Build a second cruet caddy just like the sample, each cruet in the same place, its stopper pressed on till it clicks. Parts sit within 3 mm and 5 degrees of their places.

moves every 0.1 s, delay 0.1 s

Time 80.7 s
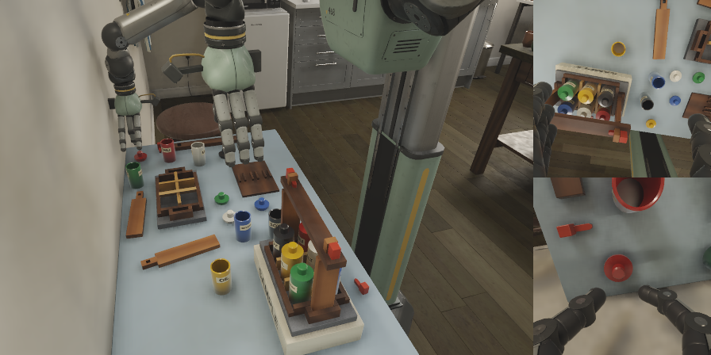C534 R390644516501600494519494402031t500475645i523603629m500523647r477602629e453541544 L482573392500600500464500593126t500576645i523426647m500426647r477426647e543479356

R502523500t500502500m500498500
R501517500499500501500t500505500m500495500
R502511501t500508500m500491500
R502504501t500510500m500489500
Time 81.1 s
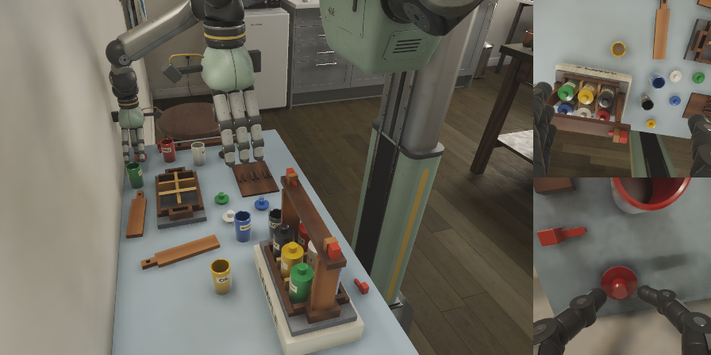C534 R390653516501600494519494402026t500477645i523603629m500521647r477602629e454547539 L481573392501600500464500593126t500576645i523426647m500426647r477426647e543479356

Rt500503499i500499501m500495498
Rt500511496i500495504m500485493r500496504
Rt500518492i500494505m500474486r500494505
Rt500522489i500494505m500469483r500494505
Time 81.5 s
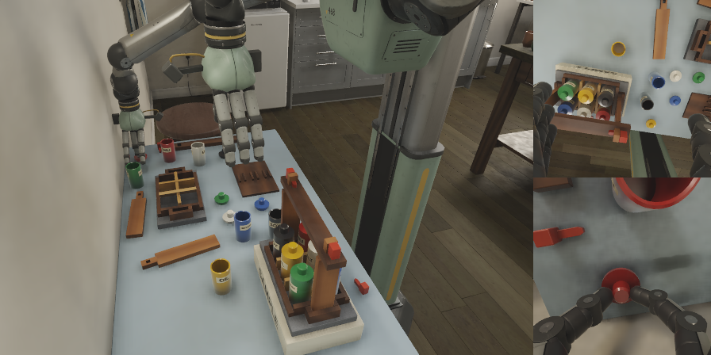C534 R390654516501600494519494402013t500483644i523600631m500514645r477601631e454547539 L482573392500600500464500593126t500576645i523426647m500426647r477426647e543479356

Rt500521490i500494505r500494505
Ri500494505r500494505
Ri500493505r500493505
Ri500493504
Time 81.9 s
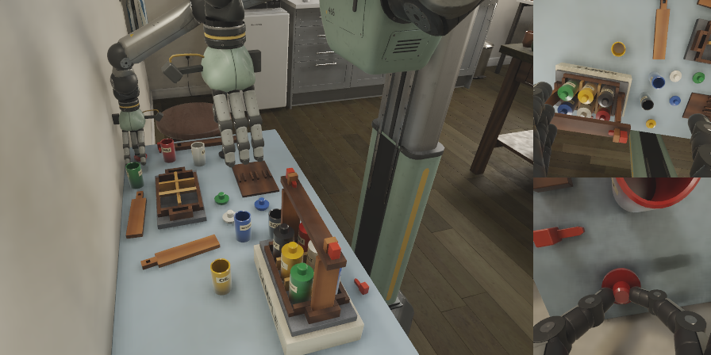C534 R390654516501600494519494402011t500484644i523594637m500513645r477594637e454547539 L482573392501600500464500593126t500576645i523426647m500426647r477426647e543479356

R503499501i500494504
Ri500493504r500496502
Ri500493504r500495503
Ri500496502r500495503
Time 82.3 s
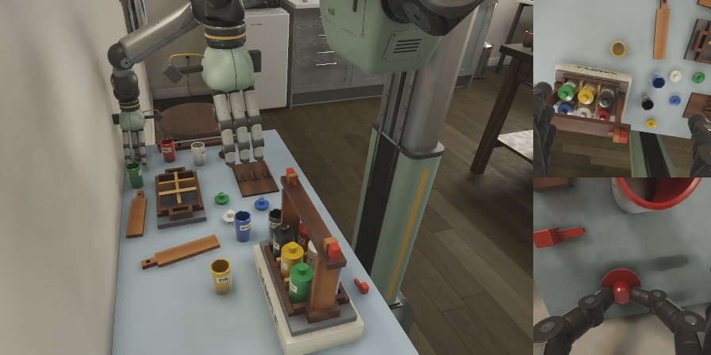C534 R390654516501600494519494402011t500484644i523584643m500513645r477587641e454547539 L482573392501600500464500593126t500576645i523426647m500426647r477426647e543479356

Ri500497502m500470484r500495503
R503495501i500497501
R503490501
R506478504500497500500
